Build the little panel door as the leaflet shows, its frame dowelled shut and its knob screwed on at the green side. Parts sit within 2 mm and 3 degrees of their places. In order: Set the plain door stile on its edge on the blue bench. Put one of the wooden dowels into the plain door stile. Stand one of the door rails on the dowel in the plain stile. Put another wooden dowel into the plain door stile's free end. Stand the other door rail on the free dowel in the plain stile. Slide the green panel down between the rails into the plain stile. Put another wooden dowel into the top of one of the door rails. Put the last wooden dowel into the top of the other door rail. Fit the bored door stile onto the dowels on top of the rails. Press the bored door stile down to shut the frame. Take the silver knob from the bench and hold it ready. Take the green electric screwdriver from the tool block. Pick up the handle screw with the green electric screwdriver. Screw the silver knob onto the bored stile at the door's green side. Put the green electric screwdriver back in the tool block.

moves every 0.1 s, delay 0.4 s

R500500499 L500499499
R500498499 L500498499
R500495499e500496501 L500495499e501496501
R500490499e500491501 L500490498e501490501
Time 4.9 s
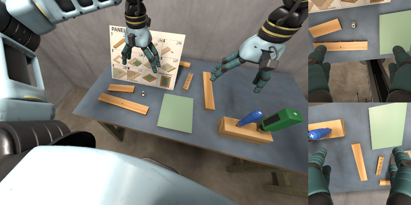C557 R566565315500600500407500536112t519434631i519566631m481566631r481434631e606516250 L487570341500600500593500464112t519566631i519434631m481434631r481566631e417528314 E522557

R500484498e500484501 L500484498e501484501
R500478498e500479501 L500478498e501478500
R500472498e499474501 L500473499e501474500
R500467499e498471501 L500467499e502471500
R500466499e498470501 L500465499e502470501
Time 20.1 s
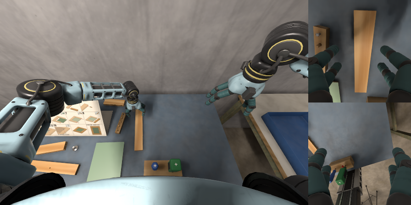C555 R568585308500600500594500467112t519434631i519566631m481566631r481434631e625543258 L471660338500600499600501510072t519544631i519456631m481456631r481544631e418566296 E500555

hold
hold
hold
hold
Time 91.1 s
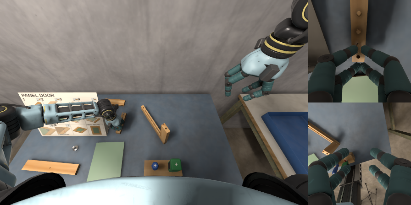C555 R567568308500600500595500468036t519474631i519526631m481526631r481474631e623537262 L443664318500600500600500491003t519509631i519490631m481496630r481507630e392569277 E500555

L563494549500492500500
L561499547501493499500
L550508537501495499500
L535517526501496499500
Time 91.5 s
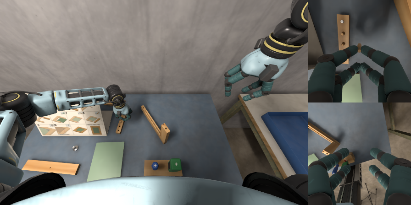C555 R567568309500600500595500468036t519474631i519526631m481526631r481474631e623537262 L457652330500600500600500497003t519509631i519490631m481496630r481507630e402567287 E500555

L519517514
L508511506
hold
hold
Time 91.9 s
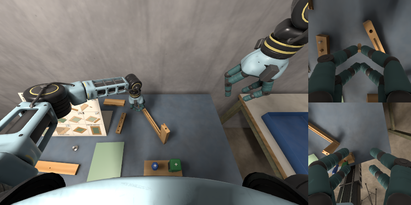C555 R567568308500600500595500468036t519474631i519526631m481526631r481474631e623537262 L476652345500600499600500505003t519509631i519490631m481496630r481507630e423570297 E500555

L499500499501500500500
L499500499
hold
hold
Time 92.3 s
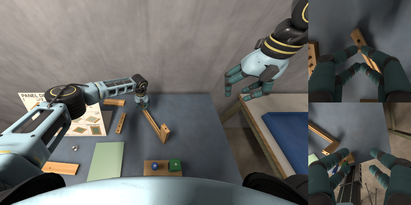C555 R567568308500600500595500468036t519474631i519526631m481526631r481474631e623537262 L481656349500600499600500507003t519509631i519490631m481496630r481507630e431573298 E500555

hold
hold
hold
L498499499
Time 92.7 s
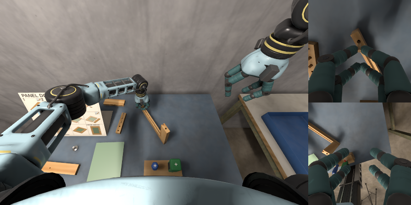C555 R567568308500600500595500468036t519474631i519526631m481526631r481474631e623538262 L481656349500600500600500507003t519509631i519490631m481496630r481507630e431573298 E500555

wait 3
L499505499499500500500
L499510500
L499513500
L499513499
L499511499
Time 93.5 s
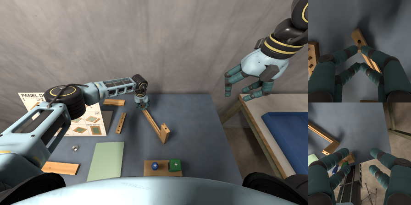C555 R567568308500600500595500468036t519474631i519526631m481526631r481474631e623538262 L481656349500600500600500507003t519509631i519490631m481496630r481507630e430573298 E500555

L499508499500500500500
L499505499
hold
hold
